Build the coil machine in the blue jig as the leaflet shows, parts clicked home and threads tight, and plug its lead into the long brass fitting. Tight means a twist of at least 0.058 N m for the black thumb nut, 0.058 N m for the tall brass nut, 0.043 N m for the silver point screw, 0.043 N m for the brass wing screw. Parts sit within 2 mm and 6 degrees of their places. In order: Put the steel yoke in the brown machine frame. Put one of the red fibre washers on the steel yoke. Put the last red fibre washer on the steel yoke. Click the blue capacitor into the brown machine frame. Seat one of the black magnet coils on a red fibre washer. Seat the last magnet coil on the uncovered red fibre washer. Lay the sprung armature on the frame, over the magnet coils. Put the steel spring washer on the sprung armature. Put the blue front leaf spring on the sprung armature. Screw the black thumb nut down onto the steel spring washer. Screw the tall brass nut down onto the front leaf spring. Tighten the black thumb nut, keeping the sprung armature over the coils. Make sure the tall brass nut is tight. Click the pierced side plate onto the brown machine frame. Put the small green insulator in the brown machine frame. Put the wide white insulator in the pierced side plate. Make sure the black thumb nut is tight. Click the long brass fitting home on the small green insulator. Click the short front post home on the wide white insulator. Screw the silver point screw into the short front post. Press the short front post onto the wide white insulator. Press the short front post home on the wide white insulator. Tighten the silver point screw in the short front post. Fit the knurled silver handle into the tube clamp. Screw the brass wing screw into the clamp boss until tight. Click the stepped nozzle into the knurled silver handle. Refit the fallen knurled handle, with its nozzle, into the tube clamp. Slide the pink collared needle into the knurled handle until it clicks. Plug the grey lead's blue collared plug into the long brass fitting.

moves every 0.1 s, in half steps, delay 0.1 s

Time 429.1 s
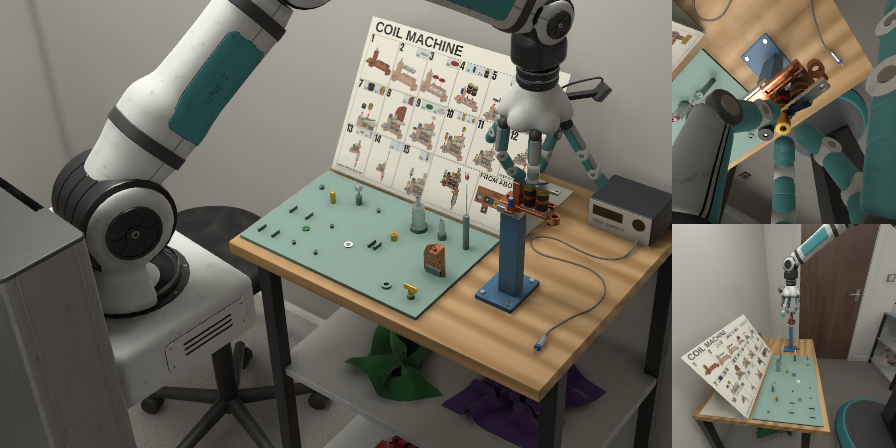C536 R560730589500600500430500429021t500481646i603466637m511515646r489515646l395466636e482621541

R498496498i507498494
R498494498i507498494l496499497
R500494498
R500494498500486500500i504499496l496499496
R500496498500448500500i502499498
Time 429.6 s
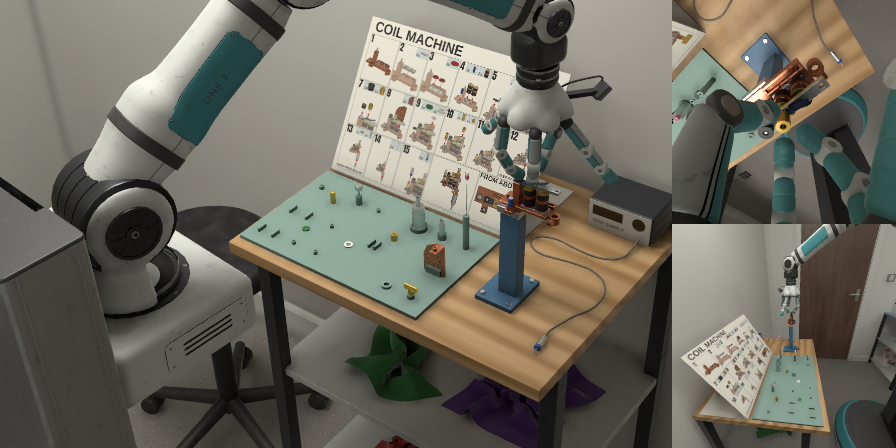C536 R560729588500600500431500428021t500482646i611464631m511515647r489515646l390464631e482621541

R498498498500412500500i502499498
R498498498500396500500
R498498498500394500500
R500498498500394500500
R500498498500394500500
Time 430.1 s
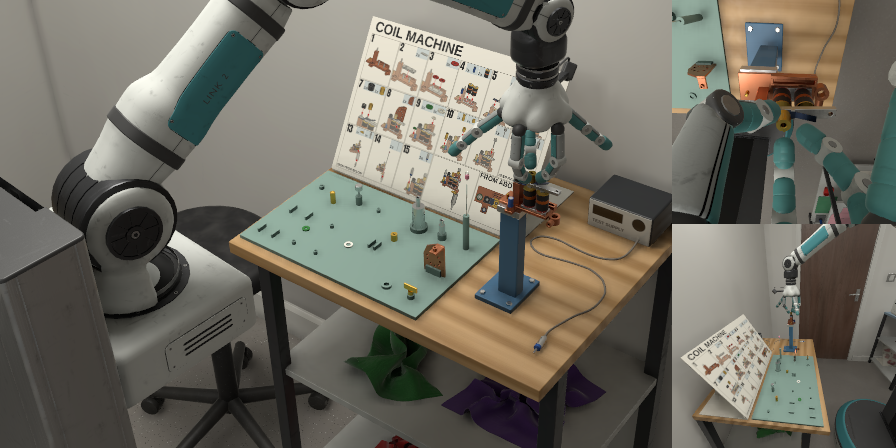C536 R560729588500600499517499401021t500482646i613463629m511515647r489515646l387464629e482621541

R498498498500396500500
R498498498500396500500
R498498498500394500500
R500498498500394500500
R500498498500394500500
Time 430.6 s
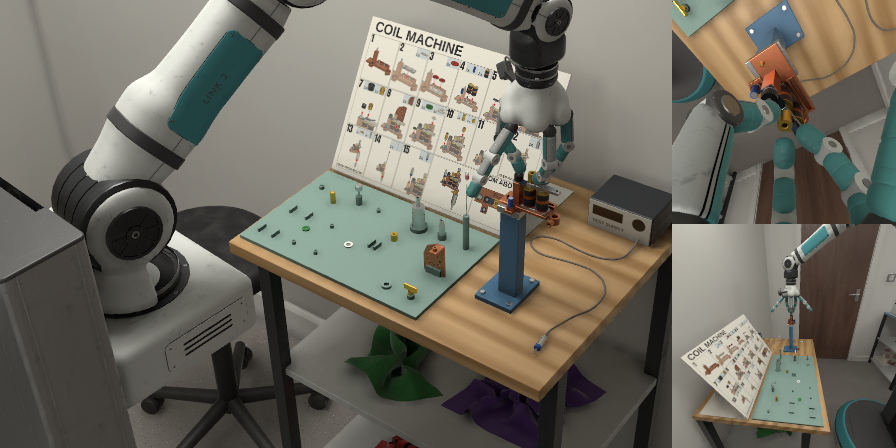C536 R560729589501600499591499458021t500482646i613463629m511515647r489515646l387464629e482621541

R500498498500394500500
R498498498500394500500
R498498498500394500500
R500498498500394500500
R500498496500396500500
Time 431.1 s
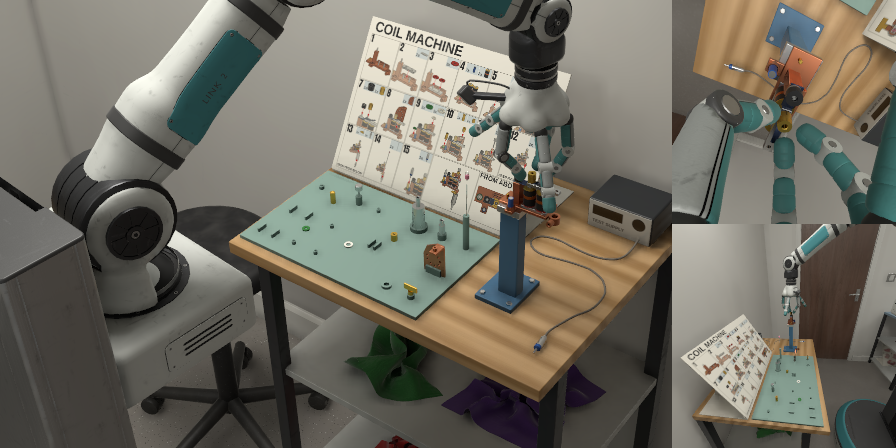C536 R560729589501600500590499544021t500482646i613463629m511515647r489515646l387464629e481621541

R498498496500396500500
R498498498500394500500
R498498498500394500500
R500498498500394500500
R500498498500394500500
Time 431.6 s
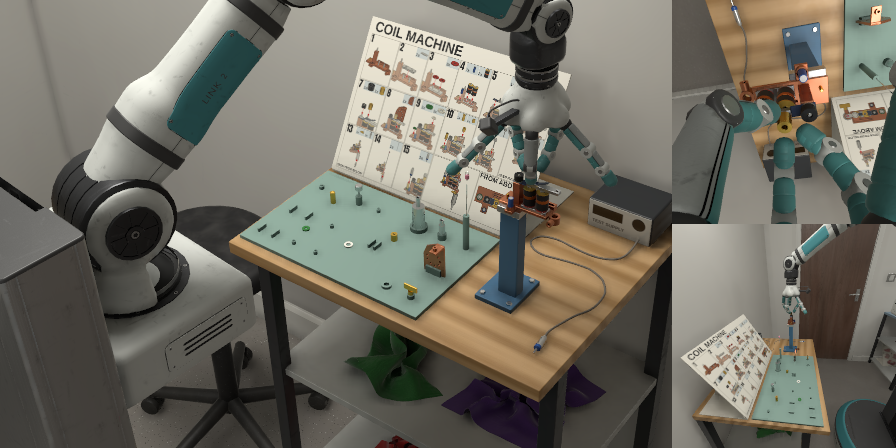C536 R560729588500600501514499599021t500482646i613463629m511515647r489515646l387464629e481621541

R498498498500394500500
R498498498500394500500
R500498498500394500500
R500498498500394500500
R500498498500396500500
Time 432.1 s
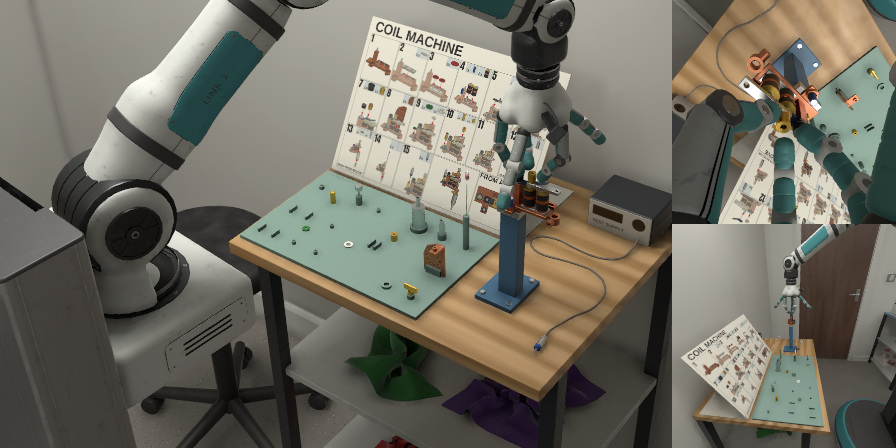C536 R560729588499600501425499566021t500482646i613463629m511515647r489515646l387464629e482621541

R498498498500396500500
R498498498500394500500
R498498498500396500500
R498502498500430500500
R498506498502472500500
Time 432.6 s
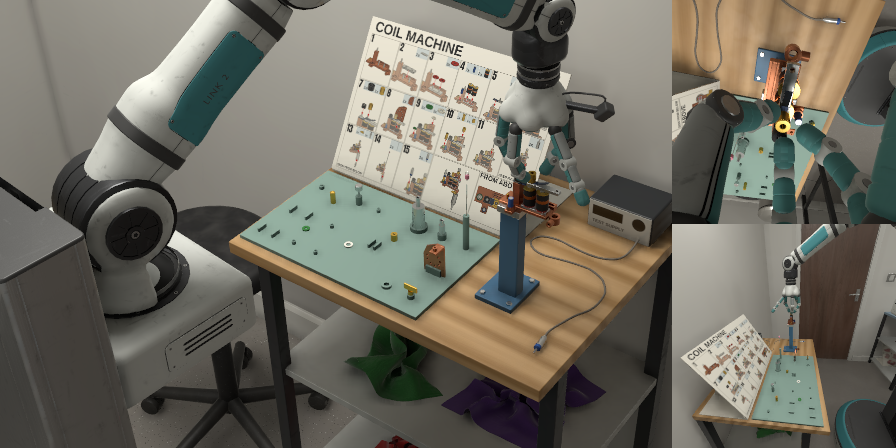C536 R560729588499600500402499479021t500482646i613463629m511515647r489515646l387464629e482621541

R498504498502494500500
hold
R500498498
hold
Rm500499500
Rt500504500m497496500r502497500
Rr502496500
Rt500504500m497496500r503496500
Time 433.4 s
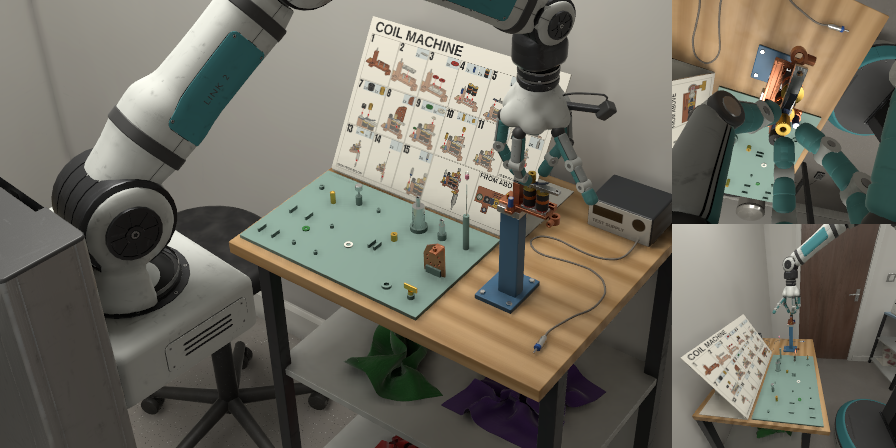C536 R560730588499600500404499473016t500484646i613463629m509512647r490513647l387464629e482622541

Rt500504500m497496500r503496500
Rt500504500m497496500r503496500
Rt500504500m497496500r503496500
Rt500501499m499498499r501499499
Rt500506496i498501502m496495496r503495496l502500502
Rt500511493i495502504m493491493r506492494l506502505
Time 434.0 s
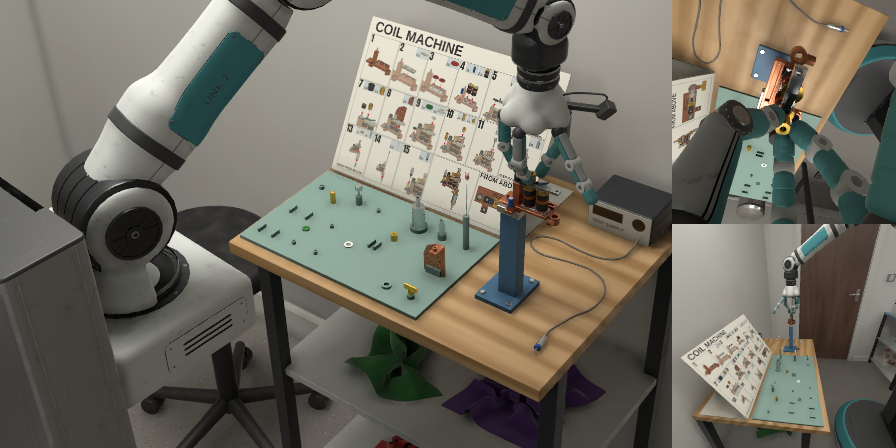C536 R560730588499600500404499473009t500487647i613463629m507509648r493510647l387464629e482622541

R498498498500504500500t500513492i493502506m492490492r507490493
R498498498500536500500i494502505l506502505
R498498498500576500500i494502505l506502505
R500498498500600500500i494502505m494491494l506502505
R500496498500604500500i494502504l506502504
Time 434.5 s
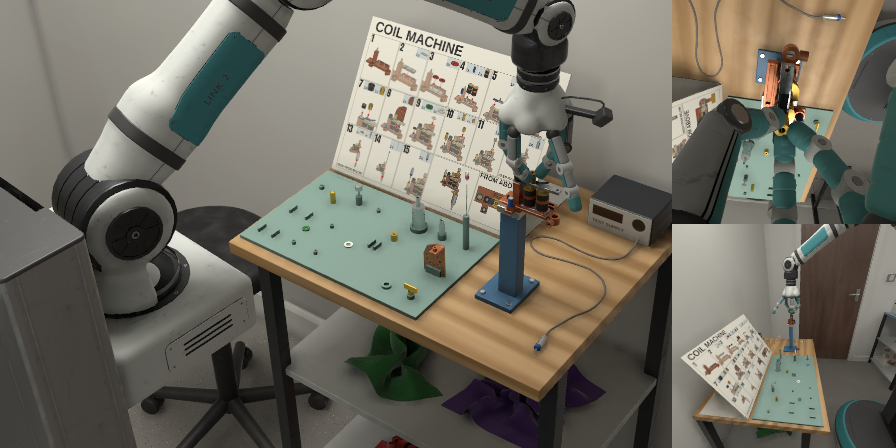C536 R560730588499600500400499510006t500488646i605466636m506508646r494510646l395466636e482622541

R500496498500606500500i494502504l506502504
R500498498500606500500i495502503m493492494r505490494l507502504
R500498496500606500500i494502504l507502504
R498496496500606500500i494502503l507502504
R498496498498606500500r504489494l506502503
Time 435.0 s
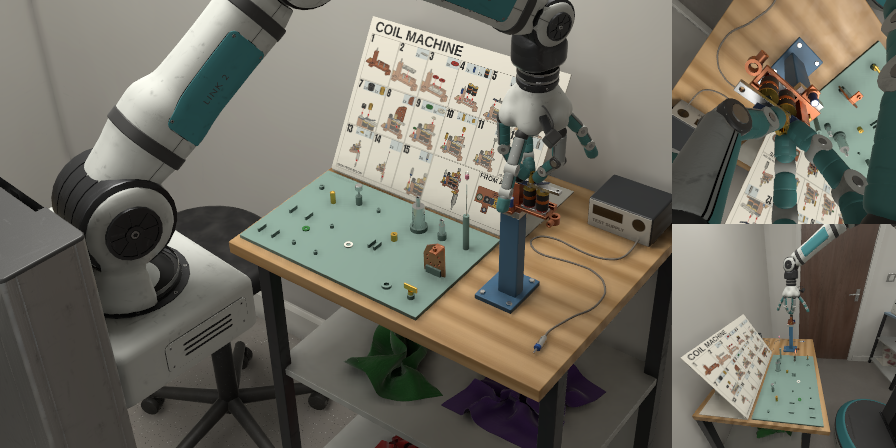C536 R560730588500600501452499588006t500489646i596469642m506508646r494510646l405469642e482621541

R500496498498606500500
R500498498500606500500i496501502l503501501
R500498498500606500500
R500496496500606500500
R500496498500604500500
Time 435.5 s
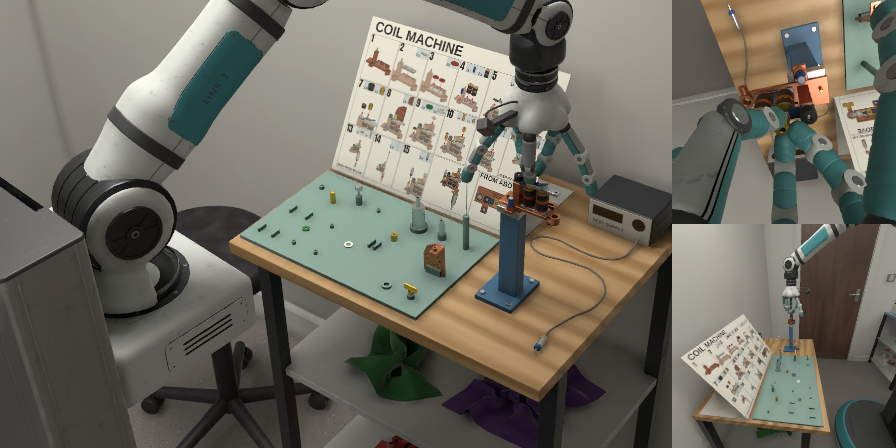C536 R560730588500600500538500593006t500489646i590471645m506508646r494510646l411471645e482621541

R500496498500604498500
R498498498500606498500
R498496498500606500500
R500496498502606500500
R500498498502602500500r503488493
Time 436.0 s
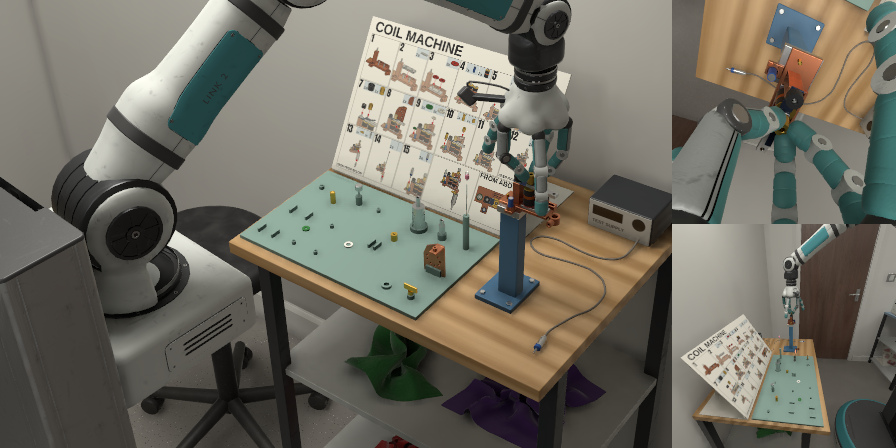C536 R560730588501600499598500521006t500488646i589471645m506508646r494510646l411471645e482621542

R498496498500566500500
R498496498500526500500
hold
hold
hold
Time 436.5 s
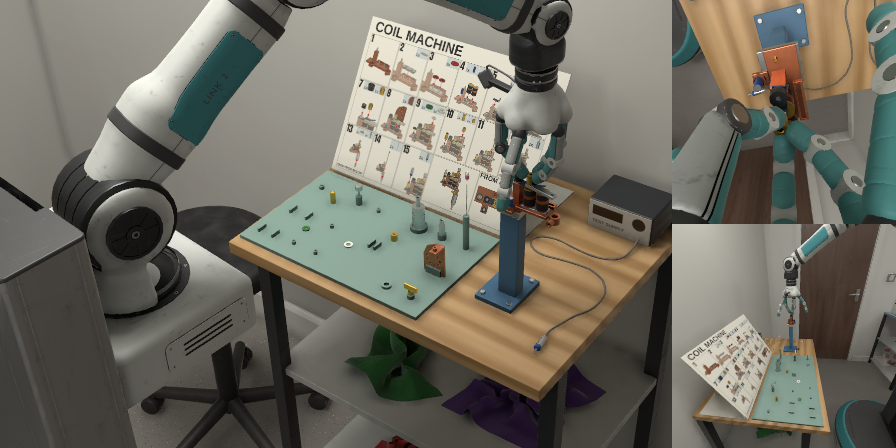C536 R560730588500600500596499472006t500488646i589471645m506507646r493509646l411471645e482621541

hold
Rm494494495
hold
R498496500
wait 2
R500496498500542500500
R500496498500578500500
R498496500500562500500
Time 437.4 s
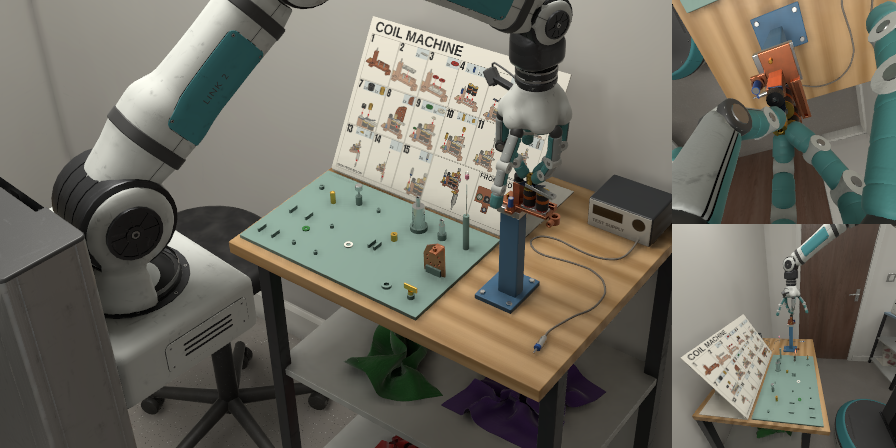C536 R560730588500600499588499453006t500489646i589471645m505508646r493510646l411471645e482621542

R498496500m496494496r505487492
hold
hold
R498496500500542500500
R498496500500578500500
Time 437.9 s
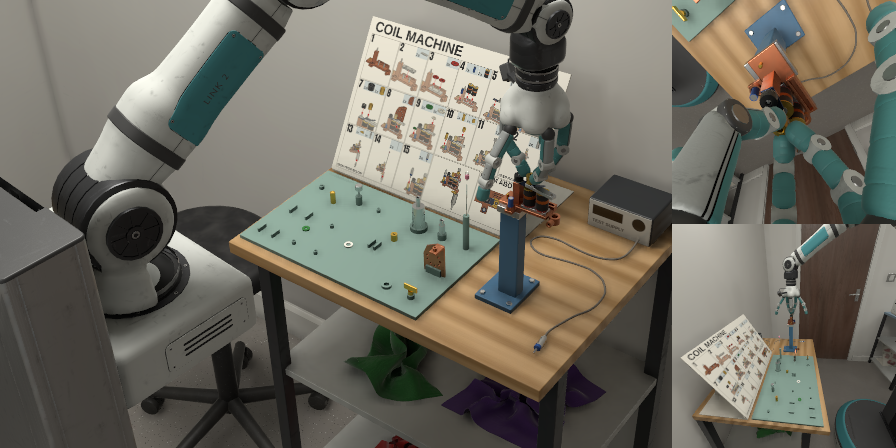C536 R560730588500600499571499429006t500489646i589471645m506507646r493510647l411471645e482621542

R498496500500560500500m494495496r504485492
Rt500509494r505484490
Rt500506497m496498498r507483489
R496502498500500500500t500506497m496494496r509489492
hold
